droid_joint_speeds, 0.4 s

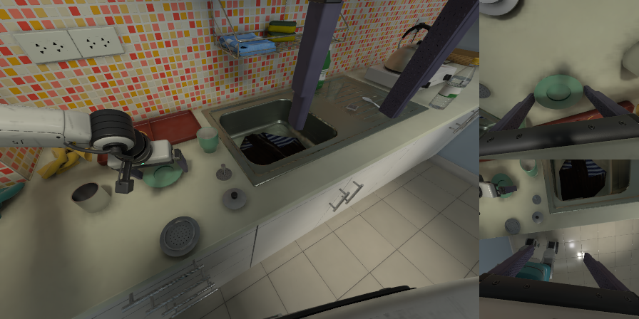R joints 154 43 -112 107 -40 102 -120, 318 -194 315, 0 0 -100, 0 -100 0, 128. L joints 114 31 -126 108 -104 56 -99, 540 150 18, 42 0 -91, -1 100 0, 128. Torso joints 362. Base. Head -12 46. Camera 149 -16 432, 68 -14 -72, -20 -98 0

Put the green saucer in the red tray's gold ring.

[0.00, 0.00, 0.00, 0.00, 0.00, 0.00, 0.00, 0.00, 0.00, -0.01, 0.00, 0.00, 0.00, 0.01, 0.02, 0.04, 0.000, 0.000, 0.000, 0.000, 0.00, 0.00]
